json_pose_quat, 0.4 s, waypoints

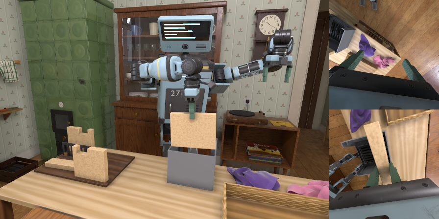R 587 -68 330, 2 5 -100, 92 -38 0, 28. L 438 397 475, 0 0 -100, 0 100 0, 110. Base. Camera 1394 -277 543, -97 10 -22, 10 99 2
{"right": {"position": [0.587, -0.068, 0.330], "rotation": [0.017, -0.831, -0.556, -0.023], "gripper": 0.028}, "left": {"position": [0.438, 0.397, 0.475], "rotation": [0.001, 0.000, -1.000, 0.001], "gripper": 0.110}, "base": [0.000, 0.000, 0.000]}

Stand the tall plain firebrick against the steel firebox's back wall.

{"right": {"position": [0.593, -0.065, 0.244], "rotation": [-0.003, -0.831, -0.556, 0.000], "gripper": 0.000}, "left": {"position": [0.437, 0.397, 0.476]}}
